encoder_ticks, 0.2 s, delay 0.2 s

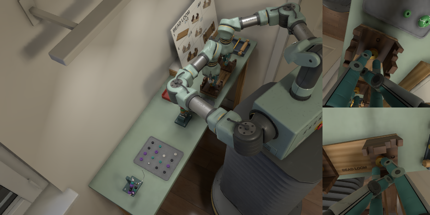R joints 86 35 -99 90 -122 94 -45, 541 -196 75, 0 0 -100, -32 -95 0, 30, tips 0 34 129, 13 12 155, -15 8 156. L joints 78 6 -88 86 -137 109 117, 483 -43 73, -1 0 -100, 30 96 0, 30, tips 0 -34 130, 12 -12 155, -15 -8 155. Torso joints 389. Base. Camera -197 658 1309, 49 -27 -83, -62 -78 -11
3031,2447,923,3070,665,3121,1540,30,0,34,129,13,12,155,-15,8,156,2939,2119,1045,3025,494,3289,3382,30,0,-34,130,12,-12,155,-15,-8,155,389,0,0,2048

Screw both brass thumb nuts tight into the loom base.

3086,2450,833,3100,734,3046,902,30,0,34,130,13,12,155,-15,8,156,2868,2112,1140,3050,346,3417,3992,30,0,-34,130,12,-12,155,-15,-9,155,389,0,0,2048
